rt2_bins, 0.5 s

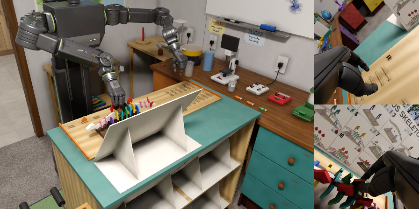R 586 -69 138, 7 0 -100, 99 -9 7, 0, tips 13 29 105, 14 44 106, 5 37 56, -8 34 50, -18 34 46. L 517 340 176, 0 0 -100, -100 0 0, 18, tips 12 -18 105, 13 -61 106, 5 -36 62, -8 -33 56, -18 -33 50. Base. Camera 1406 -574 721, -65 57 -51, 64 77 4

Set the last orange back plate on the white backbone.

0 126 126 143 128 128 128 206 128 119 128 127 140 128 128 128 130 128 128 130 128 128 129 128 128 128 128 128 128 198 128 128 128 128 128 128 128 128 128 128 128 128 128 128 128 128 128 128
